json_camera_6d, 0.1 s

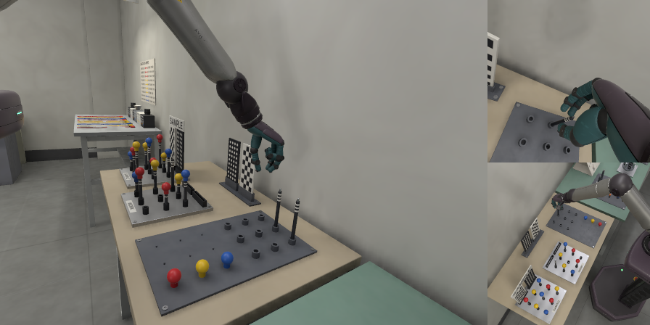R 58 12 698, -8 96 27, 94 -2 34, 18, tips 15 30 124, 24 64 126, 7 64 126, -10 40 66, -21 39 59. Base. Camera 1208, 8 -96 -27
{"arm": {"position": [0.058, 0.012, 0.698], "rotation": [-0.328, -0.284, 0.901, 0.941, -0.018, 0.338], "gripper": 0.018, "thumb": [0.015, 0.030, 0.124], "index": [0.024, 0.064, 0.126], "middle": [0.007, 0.064, 0.126], "ring": [-0.010, 0.040, 0.066], "little": [-0.021, 0.039, 0.059]}, "base": [0.000, 0.000, 0.000]}

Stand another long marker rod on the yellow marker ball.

{"arm": {"position": [0.097, 0.036, 0.678], "rotation": [-0.228, -0.287, 0.931, 0.971, 0.005, 0.240], "gripper": 0.019, "thumb": [0.015, 0.030, 0.124], "index": [0.024, 0.063, 0.126], "middle": [0.007, 0.064, 0.126], "ring": [-0.010, 0.040, 0.066], "little": [-0.021, 0.039, 0.059]}, "base": [0.000, 0.000, 0.000]}
